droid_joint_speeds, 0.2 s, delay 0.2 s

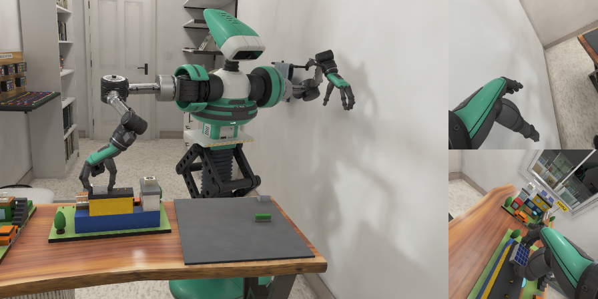R joints 93 101 -98 97 53 -90 110, 321 -668 910, 2 -1 -100, -34 -94 0, 40, tips 14 19 125, 24 74 125, 6 74 125, -10 43 56, -22 42 51. L joints -37 80 80 136 89 -90 36, 360 328 1126, 0 -1 -100, -100 1 0, 96, tips 15 12 123, 21 -106 124, 4 -106 125, -13 -107 122, -28 -104 102. Torso joints 251. Base. Camera 1434 -1003 1336, -79 56 -25, 57 82 5

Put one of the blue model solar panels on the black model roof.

[0.04, 0.03, 0.11, 0.04, 0.01, -0.13, -0.08, 0.50, 0.000, -0.012, 0.000, 0.000, 0.006, 0.000, 0.000, 0.006, 0.000, 0.000, 0.000, 0.000, 0.002, -0.005, 0.005, 0.00, 0.00, 0.00, 0.00, 0.00, 0.00, 0.00, 0.00, 0.000, 0.000, 0.000, 0.000, 0.000, 0.000, 0.000, 0.000, 0.000, 0.000, 0.000, 0.000, 0.000, 0.000, 0.000, 0.000, 0.000, 0.000, 0.00]
